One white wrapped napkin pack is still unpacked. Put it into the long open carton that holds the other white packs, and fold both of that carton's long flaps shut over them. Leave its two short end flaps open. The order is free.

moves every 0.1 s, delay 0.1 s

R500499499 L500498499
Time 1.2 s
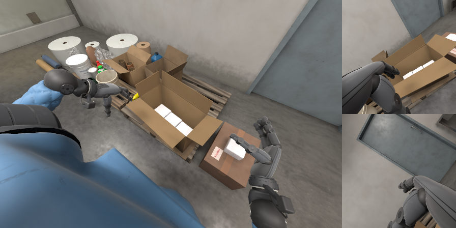C554 R562584296456484588590496544096t517487622i529606624m506607625r482607621e553614170 L443605337500600499442500419096t517513622i529394624m506393625r482393621e378577262

R500501499 L500501499
R500507499e494507502 L500507499e502508501
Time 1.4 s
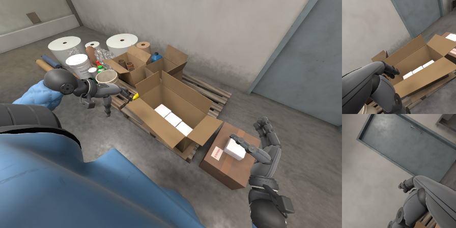C554 R562584296456484588590496544096t517487622i529606624m506607625r482607621e553614170 L443605337500600499442499419096t517513622i529394624m506393625r482393621e378577263

R501515499e491515503 L500514500e504516501
R501521500e492520502 L501522502499500501500e505520503
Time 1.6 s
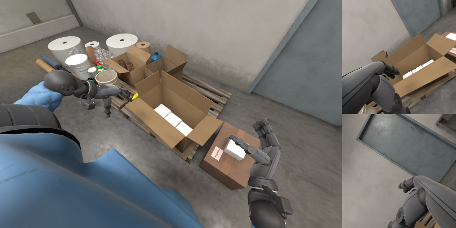C554 R562585296456485588590496544096t517487622i529606624m506607625r482607621e551612169 L442605336500600499442499419096t517513622i529394624m506393625r482393621e378576261

R500524500500500501500e492520502 L501529502497500502500e505520505
R500525499e493519501 L501532501497500502500e504518506
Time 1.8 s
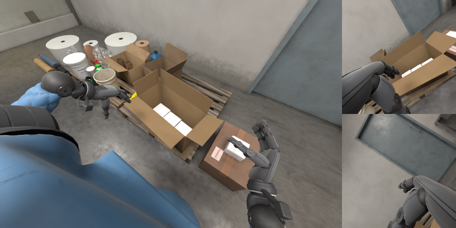C554 R560586293456485588590496544096t517487622i529606624m506607625r482607621e546613167 L440607334498600497442496419096t517513622i529394624m506393625r482393621e377577259

R500521499500500500500e496519501 L501528500497500502500e503517506
R500520499e498519501 L501527500497500502500e503516507
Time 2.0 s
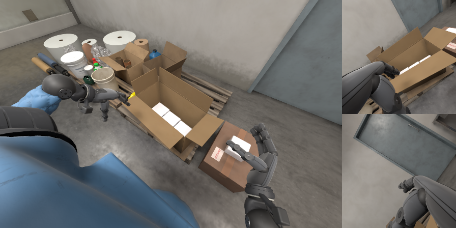C554 R558586291456485588590497544096t517487622i529606624m506607625r482607621e544611165 L439609332497600495442494419096t517513622i529394624m506393625r482393621e376575258

R500520499e498518501 L502526501498500502500e503516507
R500518499e498518501 L501524501498500502500e503516507
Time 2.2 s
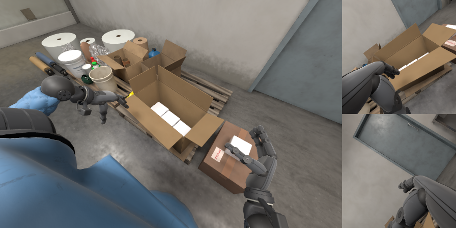C554 R557586289456485588590497544096t517487622i529606624m506607625r482607621e541610162 L437610330495600493442491419096t517513622i529394624m506393625r482393621e375573256

R500518499e498518501 L501524500497500502500e503516507
R500519499e499518501 L501525500497500502500e503516507
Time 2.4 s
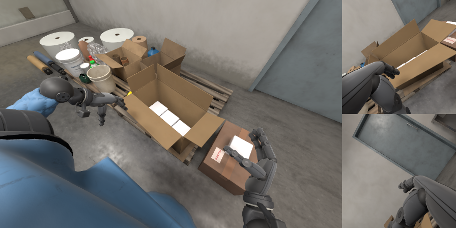C554 R555585286456485588590496544096t517487622i529606624m506607625r482607621e538610160 L436611327494599490442488419096t517513622i529394624m506393625r482393621e374573255

R500518498e499517500 L501525500498500502500e503516507
R500517498e499517500 L501524500498500502500e503516506
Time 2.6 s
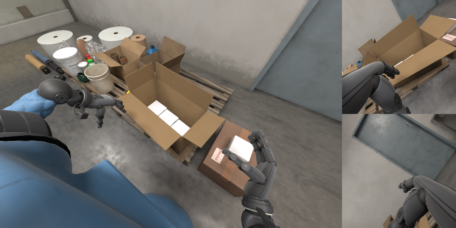C554 R553585283456485588590496544096t517487622i529606624m506607625r482607621e536609157 L434612325492599488442486420096t517513622i529394624m506393625r482393621e373571254

R500515499e498517501 L500521500498500502500e503515507
R500510499e498516502 L500515500498500501500e503513506
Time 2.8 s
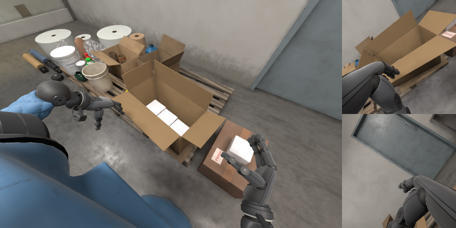C554 R552584282456485588590496544096t517487622i529606624m506607625r482607621e535607155 L433613323491599487443484420096t517513622i529394624m506393625r482393621e372569252

R499503498501500499500e498509502 L500506499
hold
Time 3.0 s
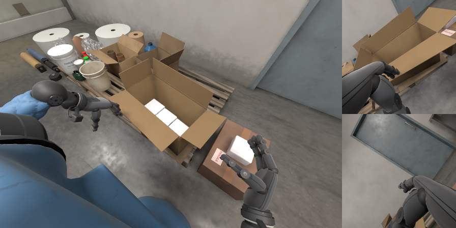C554 R550582279456485588590496544096t517487622i529606624m506607625r482607621e532606153 L431611321490598485443483420096t517513622i529394624m506393625r482393621e371568251

hold
L500500499
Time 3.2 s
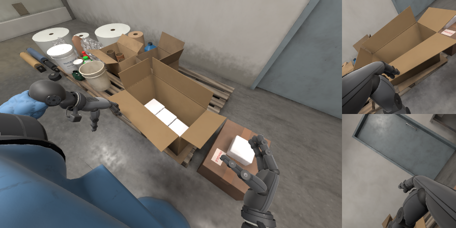C554 R550581279456484588590495544096t517487622i529606624m506607625r482607621e532606153 L431611321490599486443483420096t517513622i529394624m506393625r482393621e371568251

hold
hold
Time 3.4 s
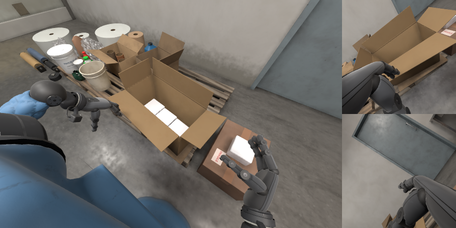C554 R550581279456485588590495544096t517487622i529606624m506607625r482607621e532606153 L431611321490598485443483420096t517513622i529394624m506393625r482393621e371568251

Rt500498499i500503498m500501499
Rt500491496i501511495m500507497r500504498
Rt500482490i502516490m500513492r499509495
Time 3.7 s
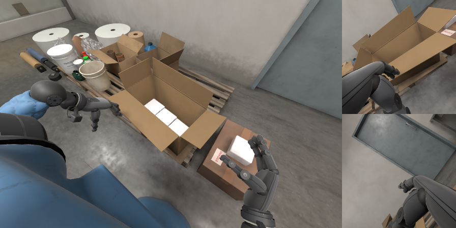C554 R550582279456485588590495544096t517487622i529606623m506607624r482607621e532606153 L431611321490598485443483420096t517513622i529394624m506393625r482393621e371568251

Rt500480487i502521485m500520486r498518488
Rt500484489m500514489r498519486
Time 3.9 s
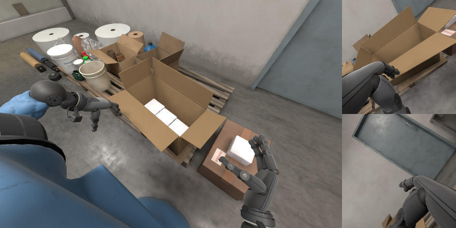C554 R550582279456485588590495544096t517479618i530614620m506613621r482611619e532606153 L431611321490598485443483420096t517513622i529394623m506393625r482393621e371568251

Rt500488491i501510491m500512490
Rr499508493
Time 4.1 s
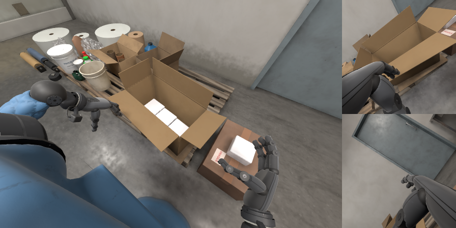C554 R550582279456485588590495544096t518476616i531626610m506625612r480623611e532606153 L431611321490598485443483420096t517513622i529394624m506393625r482393621e371568251

hold
Rt500498497
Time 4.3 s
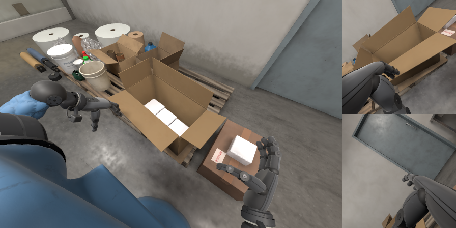C554 R550582279456485588590495544096t517465608i532630607m506630608r480629605e532606153 L431611321490598485443483420096t517513622i529394623m506393625r482393621e371568251

Rt500499499
R502501501499500499500
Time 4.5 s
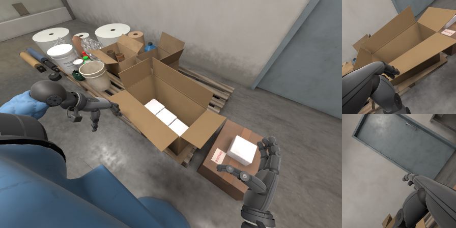C554 R550582279456485588590495544096t517463606i532630606m506631607r479631604e532606153 L431611321490598485443483420096t517513622i529394624m506393625r482393621e371568251

R505506506496499497500
R508511513493498494500
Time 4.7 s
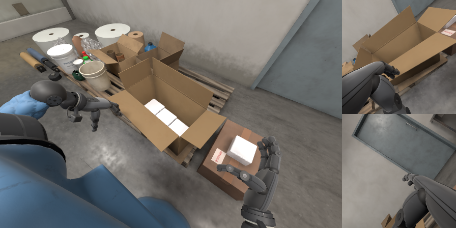C554 R550582280455486588589495544096t517463606i532630606m506631607r479631604e532607153 L431611321490598485443483420096t517513622i529394624m506393625r482393621e371568251

R512517519490497491500
R515521522487496489500
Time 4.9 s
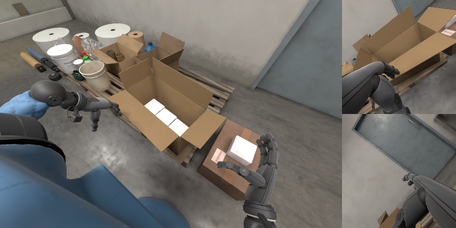C554 R552586284453494588588493547096t517463607i532630606m506631607r479631604e536608156 L431611321490598485443483420096t517513622i529394623m506393625r482393621e371568251

R516523522487496488500
R516523521487496488500
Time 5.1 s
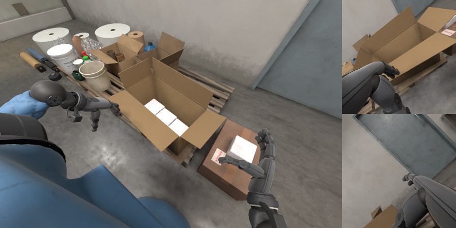C554 R556592289450507586586490550096t517463607i532630606m506631607r479631604e543610160 L431611321490598485443483420096t517513622i529394623m506393625r482393621e371568251

R517523520486496489500
R519523519486496488500
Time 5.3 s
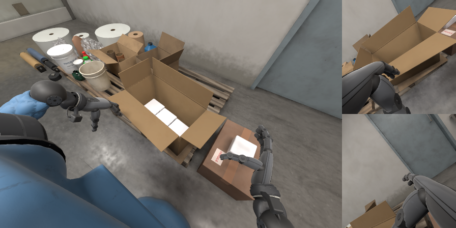C554 R559597294449520583583488554096t517463607i532630606m506631607r479631604e551612165 L431611321490598486443483420096t517513622i529394624m506393625r482393621e371568251

R520523517486496488500
R521523516486496488500
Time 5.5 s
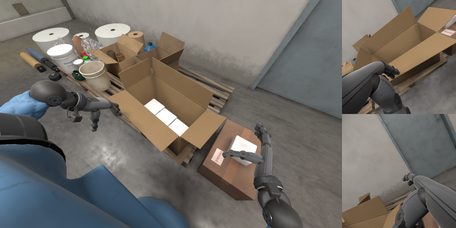C554 R563603298449534579580486558096t517463607i532630606m506631607r479631604e559612170 L431611321490598486443483420096t517513622i529394624m506393625r482393621e371568251

R523523515487496488500
R524522514487496488500
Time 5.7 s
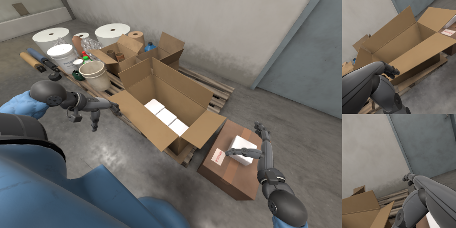C554 R568609301450546573577485562096t517463607i532630606m506631607r479631604e567611174 L431611321490598486443483420096t517513622i529394623m506393625r482393621e371568251

R525522512487497488500
R525521511486497488500
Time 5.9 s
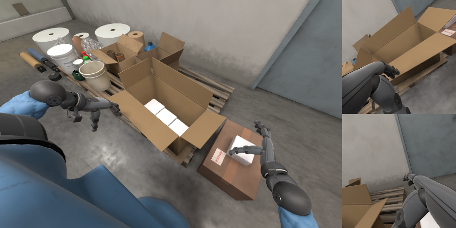C554 R573615304452557567574485566096t517463607i532630606m506631607r479631604e575609178 L431611321490598486443483420096t517513622i529394624m506393625r482393621e371568251

R526521510486496489500
R528520509487496489500
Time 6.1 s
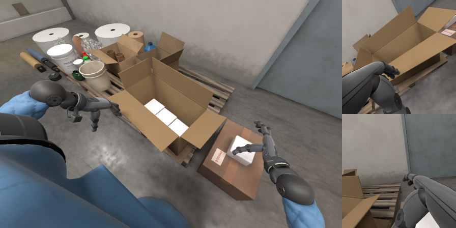C554 R579620307456568559571486569096t517463607i532630606m506631607r479631604e581606183 L431611321490598486443483420096t517513622i529394624m506393625r482393621e371568251

R530519508487496488500
R531518507487496488500e524483522
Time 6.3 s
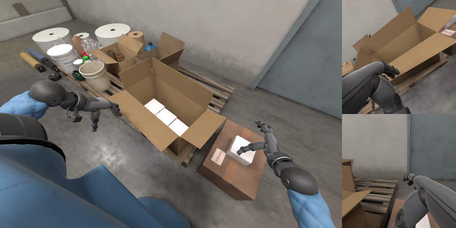C554 R586626308461577550567487573096t517463607i532630606m506631607r479631604e587603187 L431611321490598486443483420096t517513622i529394624m506393625r482393621e371568251

R531519506487496488500e521483522
R530524505487497489500
